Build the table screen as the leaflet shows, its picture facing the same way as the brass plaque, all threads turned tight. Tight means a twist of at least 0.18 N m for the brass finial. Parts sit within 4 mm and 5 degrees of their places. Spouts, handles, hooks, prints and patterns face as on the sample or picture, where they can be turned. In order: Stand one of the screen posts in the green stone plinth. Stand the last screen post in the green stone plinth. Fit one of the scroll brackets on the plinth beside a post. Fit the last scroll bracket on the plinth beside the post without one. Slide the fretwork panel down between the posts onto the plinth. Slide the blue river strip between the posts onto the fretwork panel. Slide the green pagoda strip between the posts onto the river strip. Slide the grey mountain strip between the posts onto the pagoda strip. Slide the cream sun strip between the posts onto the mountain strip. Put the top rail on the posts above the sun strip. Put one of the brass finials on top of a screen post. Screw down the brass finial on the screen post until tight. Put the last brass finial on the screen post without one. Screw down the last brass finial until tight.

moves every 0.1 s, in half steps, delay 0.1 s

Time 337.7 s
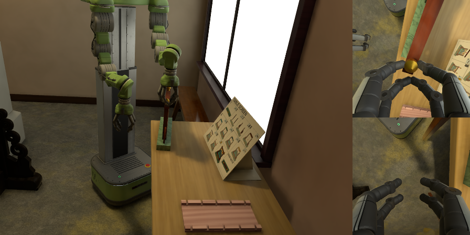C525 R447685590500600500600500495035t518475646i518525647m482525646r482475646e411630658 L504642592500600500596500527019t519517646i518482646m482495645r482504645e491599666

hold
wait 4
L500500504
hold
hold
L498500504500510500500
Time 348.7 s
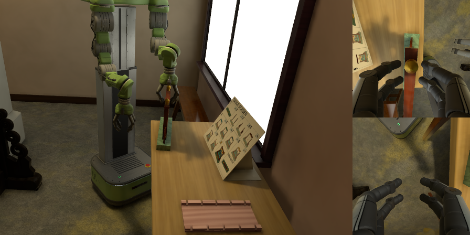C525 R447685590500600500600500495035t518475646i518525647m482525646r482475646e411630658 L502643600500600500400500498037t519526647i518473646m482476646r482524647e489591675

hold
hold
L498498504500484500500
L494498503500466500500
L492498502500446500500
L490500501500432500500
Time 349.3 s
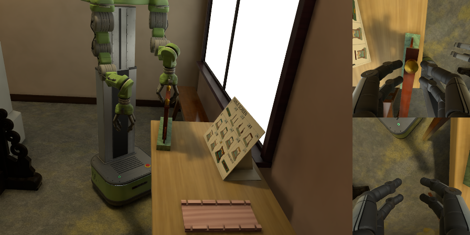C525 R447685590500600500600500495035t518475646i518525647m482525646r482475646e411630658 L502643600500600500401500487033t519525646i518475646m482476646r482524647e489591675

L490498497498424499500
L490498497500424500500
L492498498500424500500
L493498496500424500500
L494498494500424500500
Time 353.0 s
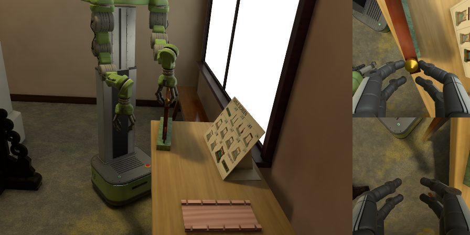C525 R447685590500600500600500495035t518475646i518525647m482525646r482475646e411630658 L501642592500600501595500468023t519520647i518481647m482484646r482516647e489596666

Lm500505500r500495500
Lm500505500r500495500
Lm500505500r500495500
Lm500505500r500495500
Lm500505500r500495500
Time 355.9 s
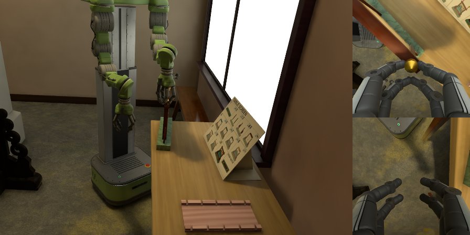C525 R447685590500600500600500495035t518475646i518525647m482525646r482475646e411630658 L499643593501600500566500425019t518517646i518482646m482495645r482504645e488596668

L498498504500514500500
hold
hold
L500498504498508499500
L498498504498518499500
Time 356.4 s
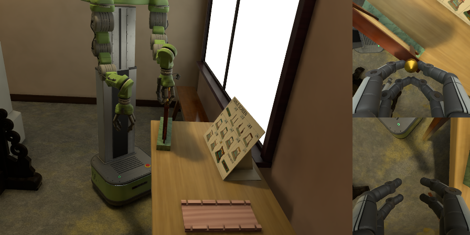C525 R447685590500600500600500495035t518475646i518525647m482525646r482475646e411630658 L499643593501600501559500419019t518517646i518482646m482495645r482504645e488596668

L497498505500528500500
L498498508500536500500
L498498508500542500500
L498498508500542500500t501475488i499537479
L498498508500542500500i499537479
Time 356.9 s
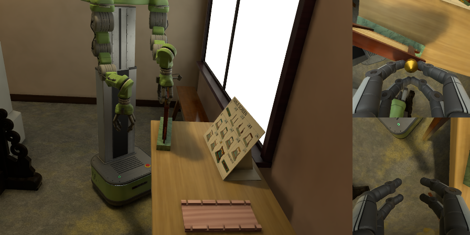C525 R447685590500600500600500495035t518475646i518525647m482525646r482475646e411630658 L499643594501600500532500405019t518517646i518482646m482495645r482504645e487596669

L500498509500540500500i499537479
L500498509500534500500i499537479
L499498506500524500500i499537479
L500498504498514499500i499537479
Li499537479
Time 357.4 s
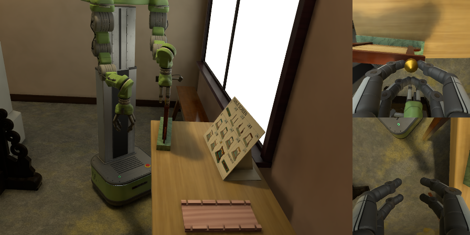C525 R447685590500600500600500495035t518475646i518525647m482525646r482475646e411630658 L498643595501600500503500400019t519517646i518482646m482495645r482504645e487596670

hold
hold
L500498504499506502500
L500498504499512502500
L500498504500520500500
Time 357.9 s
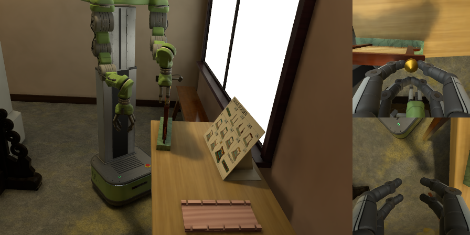C525 R447685590500600500600500495035t518475646i518525647m482525646r482475646e411630658 L498643596501600499500499400019t519517646i518482646m482495645r482504645e487597671

L501498507500526500500
L501498507500528500500
L501500507500528500500
L501498507500524500500
L499498506500516500500
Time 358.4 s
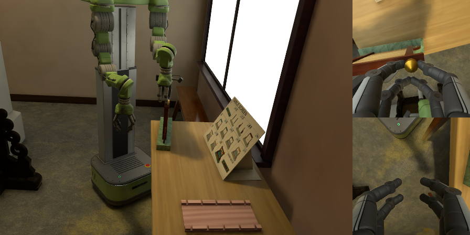C525 R447685590500600500600500495035t518475646i518525647m482525646r482475646e411630658 L498643597501600499477500403019t519517646i518482646m482495645r482504645e487596672

L500498504498508499500
hold
hold
hold
L500498504500508500500
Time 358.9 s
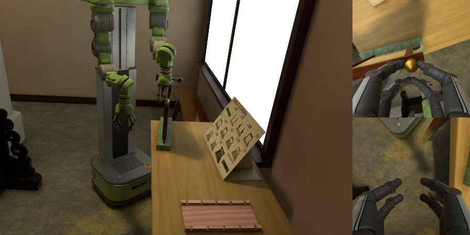C525 R447685590500600500600500495035t518475646i518525647m482525646r482475646e411630658 L498643597501600499472499404019t519517646i518482646m482495645r482504645e487597672

L502498505500518500500
L502498505500530500500
L502498508500538500500
L502498508500542500500
L504498509500542500500
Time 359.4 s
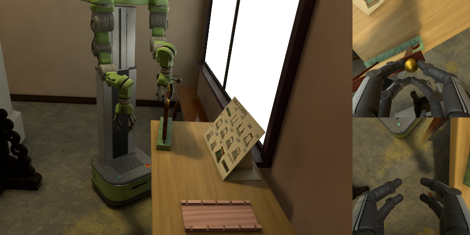C525 R447685590500600500600500495035t518475646i518525647m482525646r482475646e411630658 L499643598501600499450500413019t519517646i518482646m482495645r482504645e487596673

L504498509500542500500
L504500509499540502500
L503498506499534502500
L503498506500524500500
L502500505500512500500
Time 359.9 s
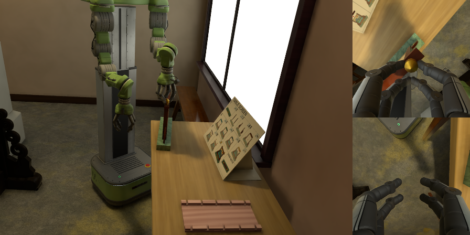C525 R447685590500600500600500495035t518475646i518525647m482525646r482475646e411630658 L500643599500600499424499435019t519517646i518482646m482495645r482504645e488595675

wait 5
L500502504
hold
hold
L501502503500510500500
L503502504500520500500
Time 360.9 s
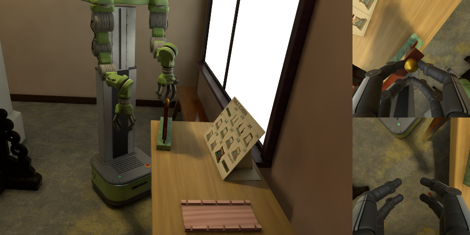C525 R447685590500600500600500495035t518475646i518525647m482525646r482475646e411630658 L500643599500600499422499438019t519517646i518482646m482495645r482504645e488595675

L503502506500530500500
L505502507500538500500
L506502506500542500500
L506502506500542500500
L506502506500542500500
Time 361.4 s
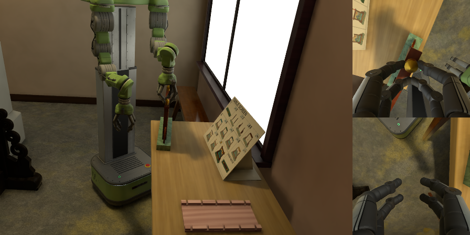C525 R447685590500600500600500495035t518475646i518525647m482525646r482475646e411630658 L501643599500600498407500464019t519517646i518482646m482495645r482504645e488594676

L506502506500542500500
L504502505500536500500
L504502505500526500500
L503502504502514501500
hold
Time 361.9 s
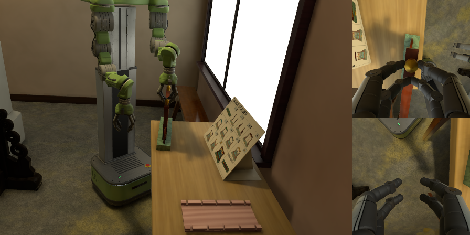C525 R447685590500600500600500495035t518475646i518525647m482525646r482475646e411630658 L502643600500600498400500493019t520517646i518482646m482495645r482504645e489593676

L500502504500502500500
hold
hold
L498502504502494501500t499475488i501537480
L498502504502488501500i501537480
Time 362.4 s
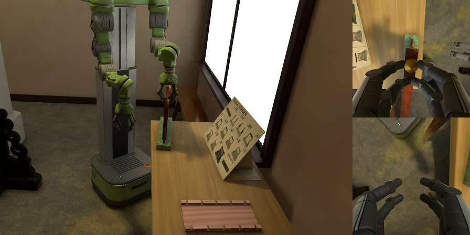C525 R447685590500600500600500495035t518475646i518525647m482525646r482475646e411630658 L502643600500600498400500493019t520517646i518482646m482495645r482504645e489593676

L498502504500486500500i501537479
L498502504500488500500i502537479
L500502504500492500500i502537480
L500502504i502537480
Li502537480
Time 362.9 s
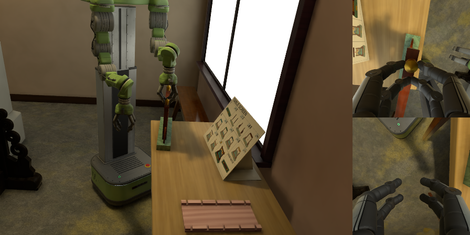C525 R447685590500600500600500495035t518475646i518525647m482525646r482475646e411630658 L502643600500600498401499484019t518517646i518482646m482495645r482504645e489593676

Li502537479
Lt500481492i501529486m500526484r500474484
Lt500493498i500511497m500510496r500490496
Lt500501500i500500501m500499500r500501500
Lt500501500i500499500m500499500
Lt500501499i500499499m500499499r500501499
Lt500502499i500498499m500498499r500501499
Lt500506500i500495500m500493500r500507500
Lt500509501i500491501m500485501r500515501
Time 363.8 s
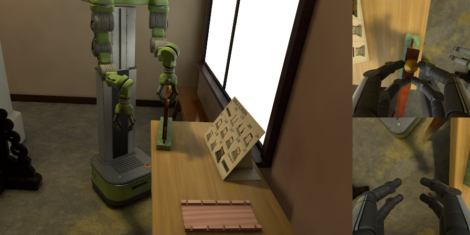C525 R447685590500600500600500495035t518475646i518525647m482525646r482475646e411630658 L502643600500600498401499484025t518521645i518479646m482492645r482507646e489593676

Lt500506501i500493501m500485501r500516501
Lt500502501i500497501
Lt500498500i500502500
Lt500497500
Lr500501500
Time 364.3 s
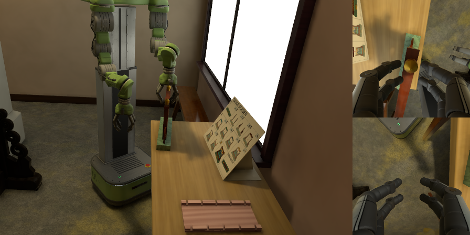C525 R447685590500600500600500495035t518475646i518525647m482525646r482475646e411630658 L502643600500600498401500484037t518526647i518474647m482476646r482524647e489593676

Lm500499500
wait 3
L498498504500484500500
L496498503500466500500
L493498501500446500500
L489498499500432500500
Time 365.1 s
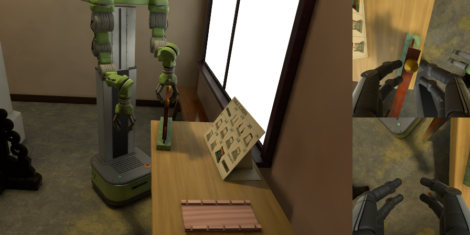C525 R447685590500600500600500495035t518475646i518525647m482525646r482475646e411630658 L501643600500600499404500472034t518525646i518475647m482475646r482524647e488594676

L490500497500426500500
L491498495500424500500
L493498496500422500500
L494498494500422500500
L497498494498424499500
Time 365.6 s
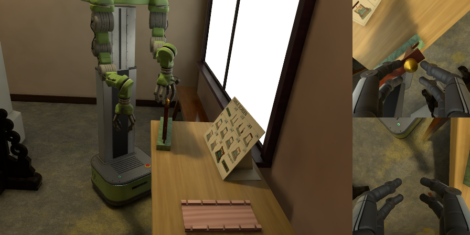C525 R447685590500600500600500495035t518475646i518525647m482525646r482475646e411630658 L499643598501600499441500419034t518525646i518475647m482475646r482524647e487596674

L497498494501424498500
L498498492501424498500
L500498491498424499500
L501498494498422499500
L503498495500422500500
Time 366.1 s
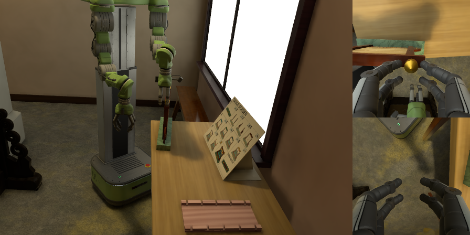C525 R447685590500600500600500495035t518475646i518525647m482525646r482475646e411630658 L498643595502600500507500400034t518525646i518475647m482475646r482524647e487597670

L504498493500424500500
L506498494500424500500
L507498495500424500500
L509498496498422499500
L509498496498422499500
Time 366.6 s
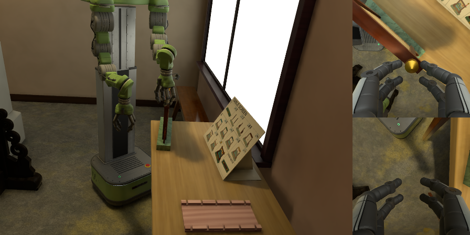C525 R447685590500600500600500495035t518475646i518525647m482525646r482475646e411630658 L499643593501600502569501428034t518525646i518475647m482475646r482524647e488596667

L510498499500426500500
L508498502500440500500
L505498503500456500500
L504496502500476500500
L502496501
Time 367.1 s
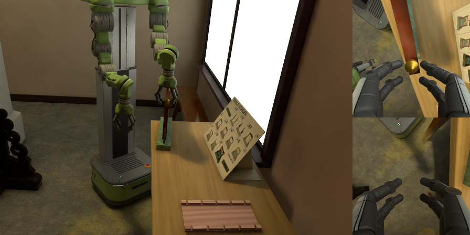C525 R447685590500600500600500495035t518475646i518525647m482525646r482475646e411630658 L501643592501600503598500479034t518525646i518475647m482475646r482524647e489596665

hold
hold
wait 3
L500496504
hold
hold
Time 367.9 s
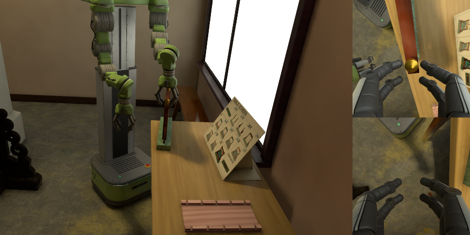C525 R447685590500600500600500495035t518475646i518525647m482525646r482475646e411630658 L502643591500600503598500482034t518525646i518475647m482475646r482524647e489595665

hold
Lt500495500i500505500m500504500r500495500
hold
Lt500495500i500505500m500504500r500495500
Lt500495500i500505500m500504500r500495500
Lt500498500i500505500m500504500r500495500
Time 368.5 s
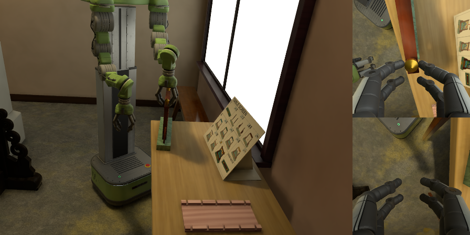C525 R447685590500600500600500495035t518475646i518525647m482525646r482475646e411630658 L502643591500600503598500482024t518520647i518479647m482479646r482520647e489595665

Lt500501500i500501500m500504500r500495500
Lm500504500r500495500
Li500500499m500504500r500495500
Lm500504500r500495500
Lm500505500r500495500
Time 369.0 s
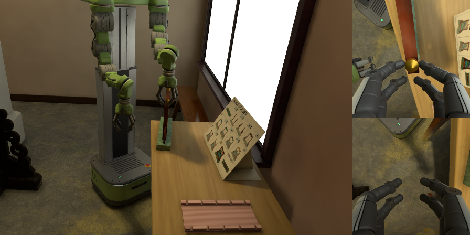C525 R447685590500600500600500495035t518475646i518525647m482525646r482475646e411630658 L502643591500600503598500482025t518521647i518480647m482485646r482512647e489595665

Lr500495500
Lm500505500r500495500
Lt500499500m500505500r500495500
Lm500505500
Lm500505500
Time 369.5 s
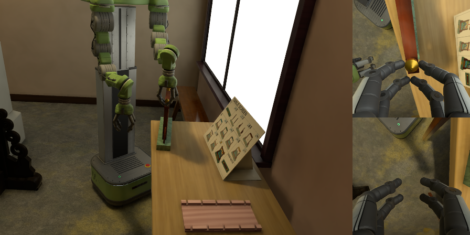C525 R447685590500600500600500495035t518475646i518525647m482525646r482475646e411630658 L502643591500600503598500482025t518520647i518480646m482491647r482506647e489595665

Lt500494498i500507498m500507497r500492496
Lt500484493i500522491m500520488r500478487
Lt500475488i500534483m500532478r500466477
Lt500474487i500536480m500534476r500464474
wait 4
L501494503
hold
hold
L498496504498508499500
L495498504498518499500
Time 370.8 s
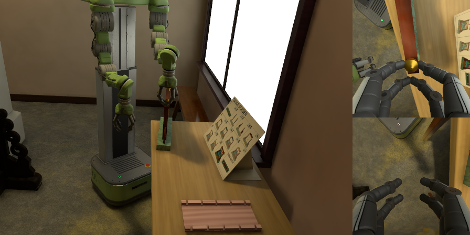C525 R447685590500600500600500495035t518475646i518525647m482525646r482475646e411630658 L502643591500600503598500482019t518517646i518482646m482494645r482503646e489595665

L494498506500528500500
L494498506500536500500
L494498506500542500500
L494498506500544500500
L493498508500542500500
